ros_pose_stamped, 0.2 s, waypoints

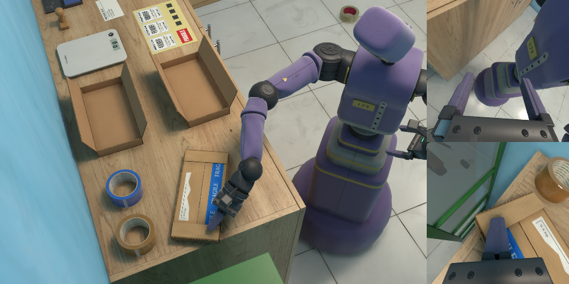R 633 -291 46, 77 -29 -57, -11 -94 33, 0. L 266 87 147, -30 -76 -58, -95 20 23, 68. Camera 1131 -19 1231, -51 -26 -82, -40 92 -4
right_pose: {position: {x: 0.6335, y: -0.2913, z: 0.0465}, orientation: {x: 0.885, y: 0.025, z: 0.431, w: 0.175}}
right_gripper: {position: 0.0000}
left_pose: {position: {x: 0.2662, y: 0.0867, z: 0.1469}, orientation: {x: 0.599, y: -0.656, z: 0.202, w: 0.414}}
left_gripper: {position: 0.0680}

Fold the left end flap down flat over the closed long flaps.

right_pose: {position: {x: 0.6321, y: -0.2919, z: 0.0418}, orientation: {x: 0.887, y: 0.026, z: 0.426, w: 0.178}}
right_gripper: {position: 0.0003}
left_pose: {position: {x: 0.2664, y: 0.0866, z: 0.1469}, orientation: {x: 0.599, y: -0.656, z: 0.201, w: 0.414}}
